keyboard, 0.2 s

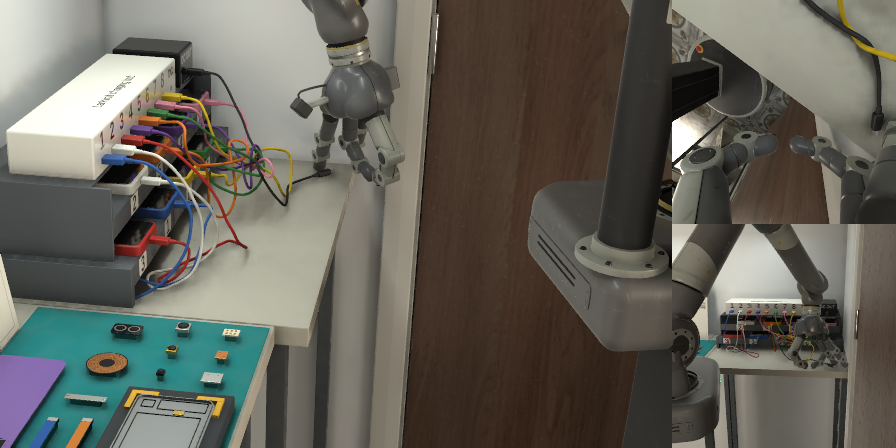R 80 536 1431, 25 97 -5, -43 15 89, 14, tips 0 -19 158, 30 125 157, 0 17 160, -30 125 157. Base. Camera 1415, 2 39 92, 100 -4 0

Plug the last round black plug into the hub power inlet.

> a4 r9 w4 i1 q2 x1
